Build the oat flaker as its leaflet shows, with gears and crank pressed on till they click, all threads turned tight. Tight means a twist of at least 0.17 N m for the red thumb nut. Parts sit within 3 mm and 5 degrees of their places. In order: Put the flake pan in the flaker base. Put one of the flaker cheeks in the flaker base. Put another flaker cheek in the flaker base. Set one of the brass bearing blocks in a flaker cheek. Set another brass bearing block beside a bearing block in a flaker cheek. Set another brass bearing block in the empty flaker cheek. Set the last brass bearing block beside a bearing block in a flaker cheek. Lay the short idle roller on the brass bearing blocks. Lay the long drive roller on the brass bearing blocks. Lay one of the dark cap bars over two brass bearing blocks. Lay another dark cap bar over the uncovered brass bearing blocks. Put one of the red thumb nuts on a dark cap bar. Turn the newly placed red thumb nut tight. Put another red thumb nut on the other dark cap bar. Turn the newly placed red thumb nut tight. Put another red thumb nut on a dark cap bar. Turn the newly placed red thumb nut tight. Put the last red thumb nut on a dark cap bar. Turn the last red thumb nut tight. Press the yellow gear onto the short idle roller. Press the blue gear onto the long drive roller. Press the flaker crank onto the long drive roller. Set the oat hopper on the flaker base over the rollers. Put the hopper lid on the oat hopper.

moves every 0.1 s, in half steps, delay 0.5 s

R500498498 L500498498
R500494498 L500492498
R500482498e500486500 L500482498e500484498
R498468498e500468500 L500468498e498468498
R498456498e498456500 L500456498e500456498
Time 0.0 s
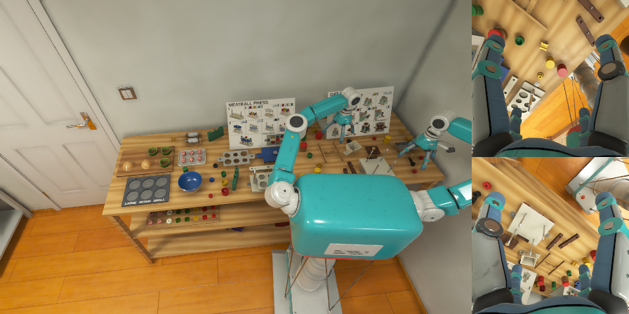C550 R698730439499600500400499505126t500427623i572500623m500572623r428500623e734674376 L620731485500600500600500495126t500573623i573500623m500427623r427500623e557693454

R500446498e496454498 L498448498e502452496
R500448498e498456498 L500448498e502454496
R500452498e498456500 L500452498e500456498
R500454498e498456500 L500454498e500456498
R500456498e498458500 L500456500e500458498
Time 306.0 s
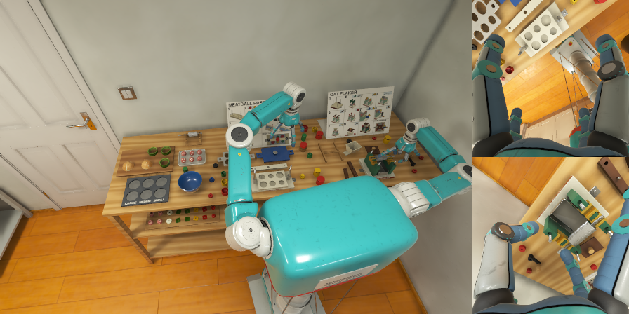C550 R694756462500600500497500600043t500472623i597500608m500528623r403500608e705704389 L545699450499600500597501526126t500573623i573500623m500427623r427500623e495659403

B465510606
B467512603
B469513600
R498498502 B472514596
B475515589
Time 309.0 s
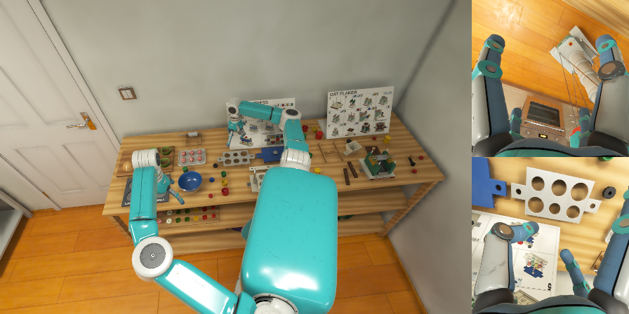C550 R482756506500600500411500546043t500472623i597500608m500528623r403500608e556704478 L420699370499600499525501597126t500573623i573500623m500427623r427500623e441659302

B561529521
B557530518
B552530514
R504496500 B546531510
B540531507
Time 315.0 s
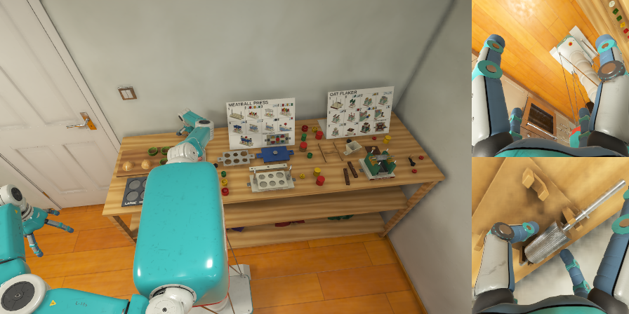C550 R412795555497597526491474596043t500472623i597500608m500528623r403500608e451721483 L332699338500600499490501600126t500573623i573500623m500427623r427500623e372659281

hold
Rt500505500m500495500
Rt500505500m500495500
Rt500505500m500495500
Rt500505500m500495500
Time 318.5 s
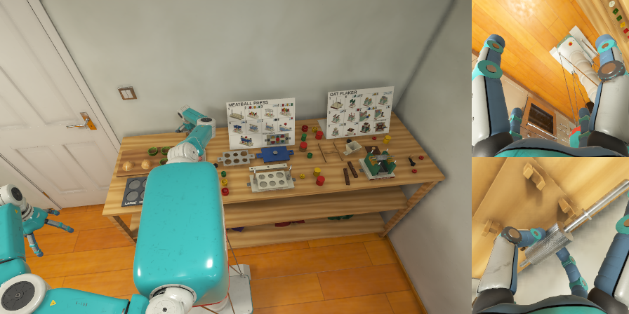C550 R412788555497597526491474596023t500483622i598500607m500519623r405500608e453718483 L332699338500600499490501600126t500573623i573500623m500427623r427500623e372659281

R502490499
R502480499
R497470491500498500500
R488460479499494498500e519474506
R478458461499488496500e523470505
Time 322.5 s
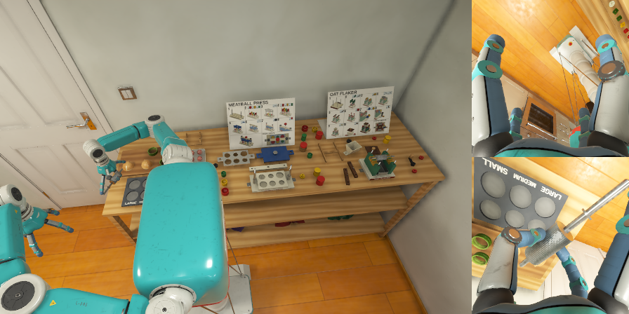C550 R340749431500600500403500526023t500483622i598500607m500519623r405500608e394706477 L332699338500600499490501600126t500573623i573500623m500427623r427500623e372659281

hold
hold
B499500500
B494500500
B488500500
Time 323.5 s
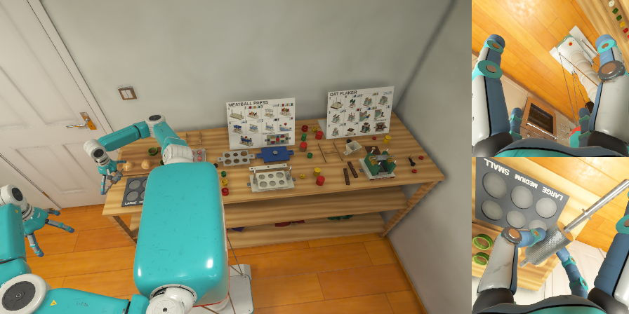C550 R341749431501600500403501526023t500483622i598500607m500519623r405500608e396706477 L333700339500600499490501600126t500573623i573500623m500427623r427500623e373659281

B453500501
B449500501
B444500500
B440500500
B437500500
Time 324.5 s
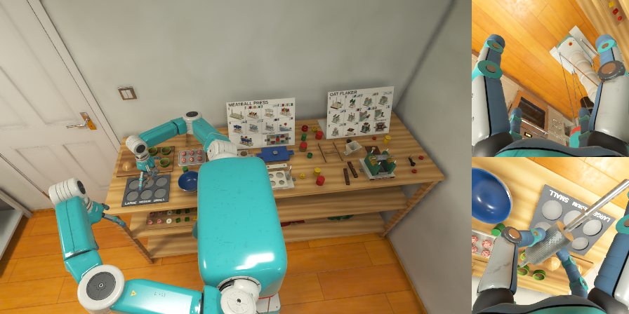C550 R388749436501600500403501526023t500483622i598500607m500519623r405500608e439706482 L379700343500600499490501600126t500573623i573500623m500427623r427500623e417659285

B427500499
B428500499
B429500499
B430500499
B432500499
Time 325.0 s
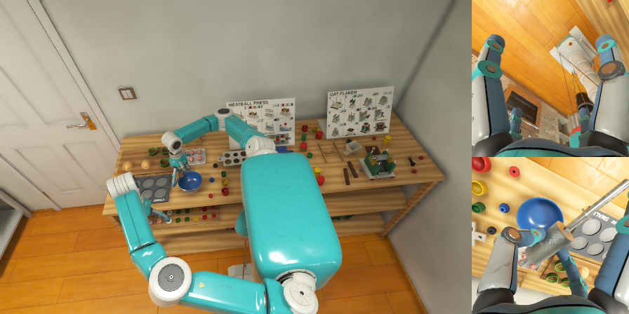C550 R426748440500600500403500526023t500483622i598500607m500519623r405500608e477706485 L418700347500600499490501600126t500573623i573500623m500427623r427500623e454659289

B435500499
B438500499
B442500499
B446500499
B450500499
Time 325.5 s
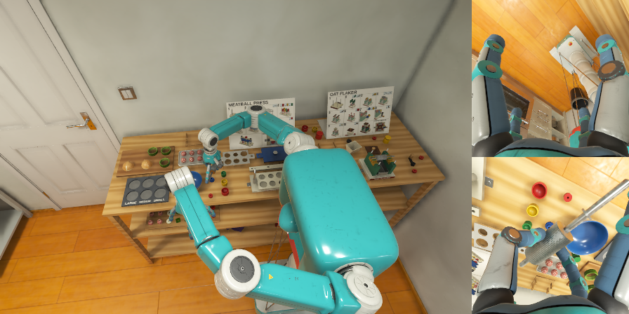C550 R465748443500600500403500526023t500483622i598500607m500519623r405500608e516706489 L457699351500600499490501600126t500573623i573500623m500427623r427500623e493659293

B455500499
B460500499
B466500499
B472500499
B477500500
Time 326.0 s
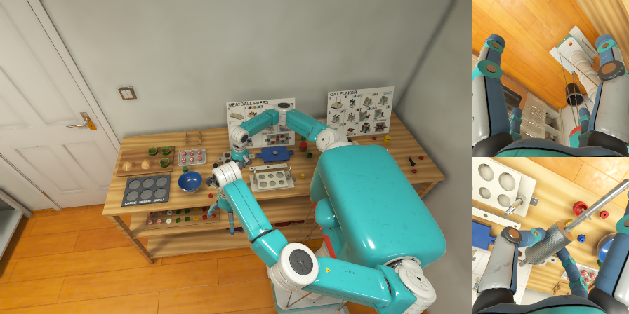C550 R498748447500600500403500526023t500483622i598500607m500519623r405500608e550706493 L489699355500600499491501600126t500573623i573500623m500427623r427500623e526659297

B484500500
B490500500
B496500499
B499500496
B499500489
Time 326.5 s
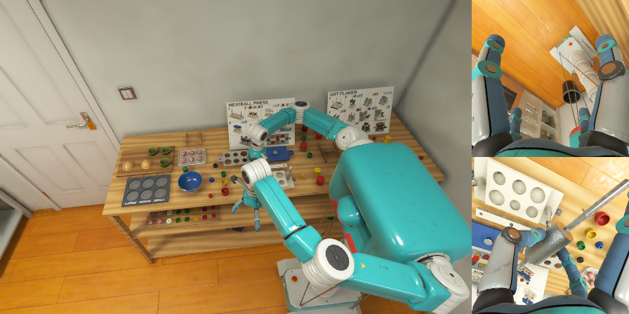C550 R517748449500600500404500526023t500483622i598500607m500519623r405500608e570706495 L508699357500600499491501600126t500573623i573500623m500427623r427500623e547659299

B498500481
B498499473
R505494502 B497498466
L501498502 B496497459
B495496452
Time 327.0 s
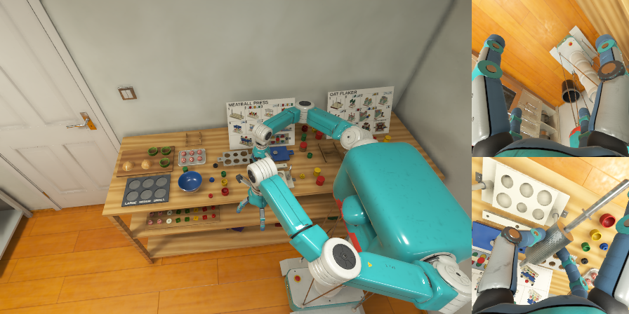C550 R521749450501600500404501527023t500483622i598500607m500519623r405500608e576706496 L511700358500600499491501600126t500573623i573500623m500427623r427500623e552659299

R503496501 B494495445
B493493438
L503496501 B493491431
B492489424
R501496502 B492487418
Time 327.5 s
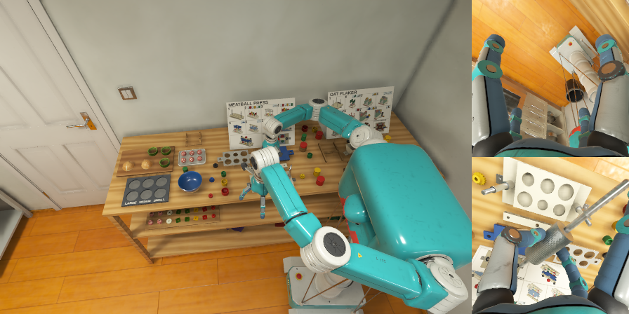C550 R535748461500600500408500538023t500483622i598500607m500519623r405500608e592706499 L514699370500600499503501600126t500573623i573500623m500427623r427500623e547659307

L500498500 B493485412
R503494500500502500500 B493483407
L501498501 B493481405
B494479398
R503496500 L503498500500502500500 B495477398
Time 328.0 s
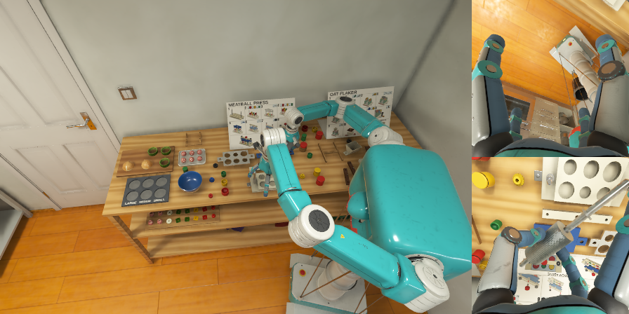C550 R562749476500600500418500557023t500483622i598500607m500519623r405500608e625706501 L523699392500600499524501597126t500573623i573500623m500427623r427500623e542659322

B495473406
B495471409
B495469409
B495466415
B494463420
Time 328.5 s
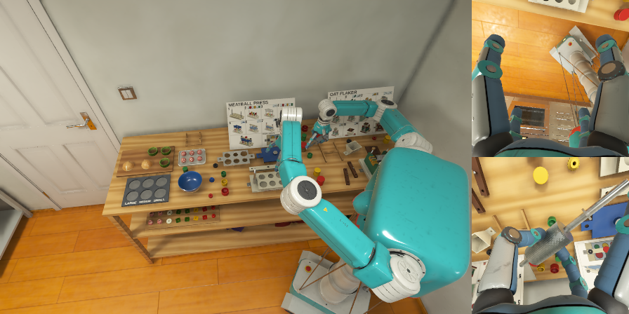C550 R605748487500600500440501580023t500483622i598500607m500519623r405500608e671705493 L542699419499600500553501585126t500573623i573500623m500427623r427500623e539659346

B494461423
R498494499 B494459424
B494456430
B495453443
R496496500 B495452447
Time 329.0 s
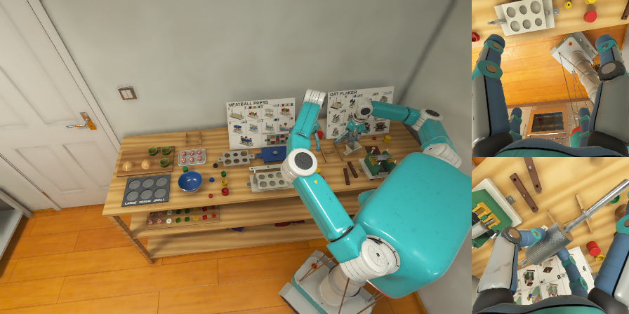C550 R646748487500600499466501594023t500483622i598500607m500519623r405500608e712705472 L566699441499600500576501565126t500573623i573500623m500427623r427500623e542659373

B496450458
R498496502 L500496500500498500500 B496447475
B495446478
B495445475
L504496492 B495445476
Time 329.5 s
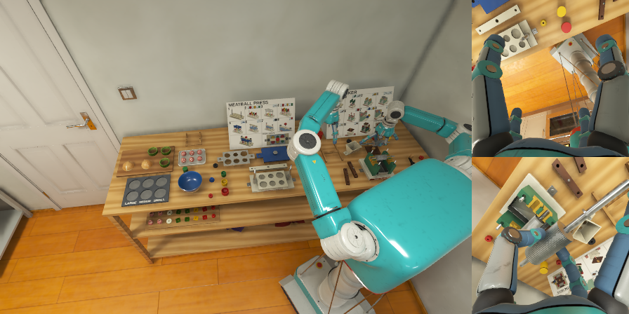C550 R680748478500600499491501600023t500483622i598500607m500519623r405500608e739705446 L590699454499600500590501543126t500573623i573500623m500427623r427500623e549659393

hold
R496496502500498500500 L496498502
hold
hold
hold
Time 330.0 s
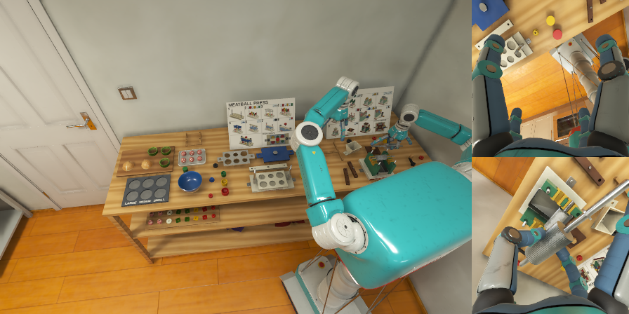C550 R692748472500600499502501600023t500483622i598500607m500519623r405500608e749706432 L600699458500600500594500534126t500573623i573500623m500427623r427500623e554659403

R502494496
hold
hold
hold
hold
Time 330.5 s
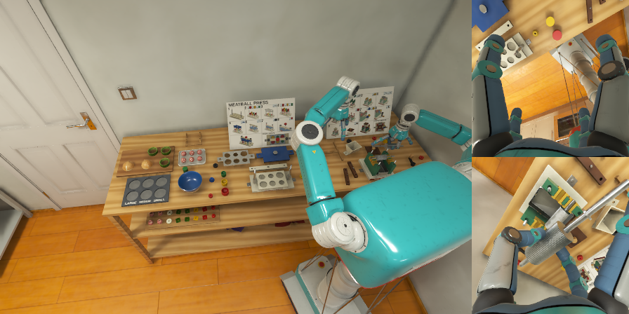C550 R690749474500600499500501600023t500483622i598500607m500519623r405500608e749706432 L599699458499600500594501535126t500573623i573500623m500427623r427500623e554659404

R500486496 B500500500
R500476500500498500500
R497468508502490500500
R510468505504482500500e510468499 L506498502500500500500
R516468505510466501500e516458495
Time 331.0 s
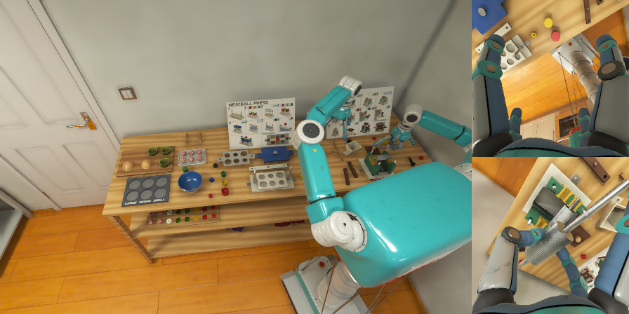C550 R693749472500600499502501600023t500483622i598500607m500519623r405500608e751706430 L601699459499600500594501533126t500573623i573500623m500427623r427500623e555659405

R510474517514450501500e508472497 L503494492
R501486532514440497500e500488502
R504494538516434495500 L492502503
R511496535516430495500
R513494529517430492500
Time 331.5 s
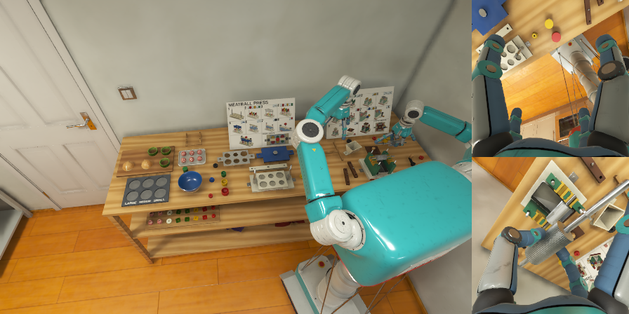C550 R694743474500600502492498600023t500483622i598500607m500519623r405500608e751702431 L602699459499600500594501533126t500573623i573500623m500427623r427500623e555659406

R511494527519432490500
R507496527519432488500e507504491
R506502522519432484500 L498498500
R505508510518432482500
R504512496518434480500
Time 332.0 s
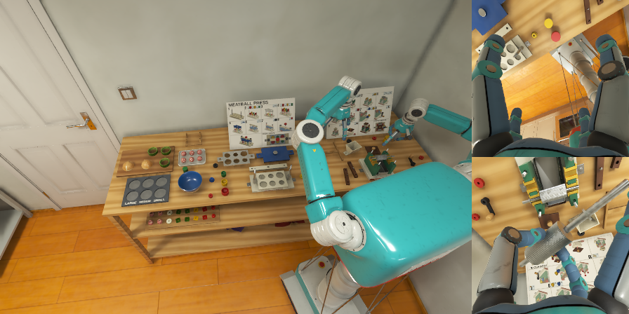C550 R696741483498599516437487576023t500483622i598500607m500519623r405500608e753697429 L601700459499600500594501533126t500573623i573500623m500427623r427500623e555659405

R500518484520434480500
R498522480520434478500
R498526478520436474500
R496526478519438472500
R496526476521438472500
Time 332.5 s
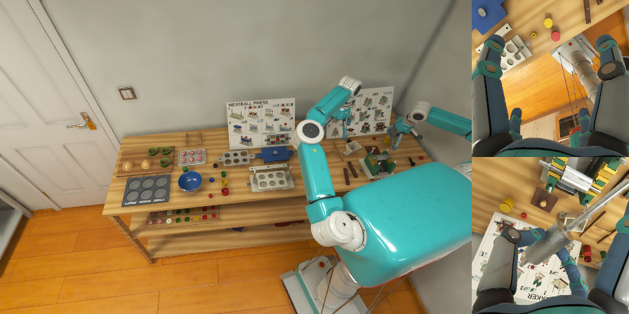C550 R698743489496595532403489520023t500483622i598500607m500519623r405500608e755697427 L601699459499600500594501533126t500573623i573500623m500427623r427500623e555659405

R496526476521440470500
R496526476521442468500
R496524478521442466500
R496524478521442464500
R496526476522444462500
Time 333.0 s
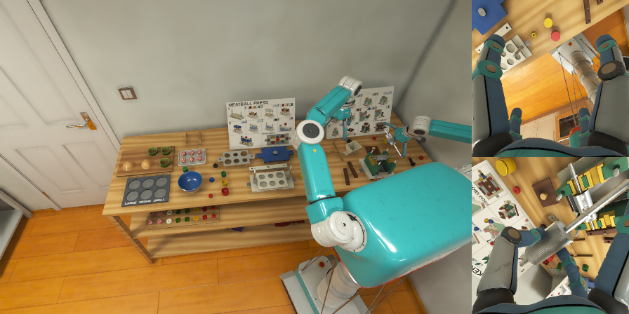C550 R697751484494589546409514461023t500483622i598500607m500519623r405500608e760695421 L601699459499600500594501533126t500573623i573500623m500427623r427500623e555659405

R498526476522446462500
R496528478520450462500
R496528480521456464500
R498530484517466470500
R499528488512476481500
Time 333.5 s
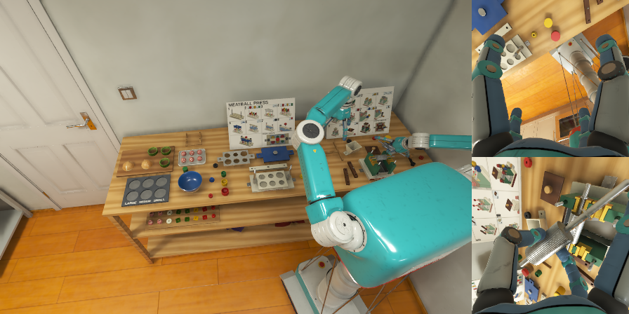C550 R695759479492580559453549427023t500483622i598500607m500519623r405500608e762695417 L601699458499600500594501533126t500573623i573500623m500427623r427500623e555659405

R499522494505488489500
R502514496502496496500
R500504498
hold
hold
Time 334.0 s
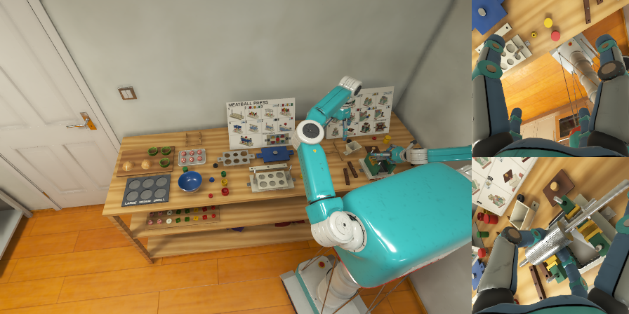C550 R694768474489571569503570428023t500483622i598500607m500519623r405500608e763700415 L601699458499600500594501533126t500573623i573500623m500427623r427500623e555659405

hold
R503496490
R504498484498500502500
R503500486
R499502492
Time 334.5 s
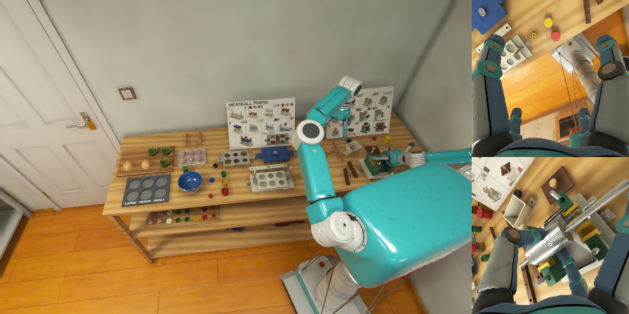C550 R694771474489571570508571430023t500483622i598500607m500519623r405500608e762703415 L601699458499600500594501533126t500573623i573500623m500427623r427500623e555659405

R500502496
hold
hold
L502496498
hold
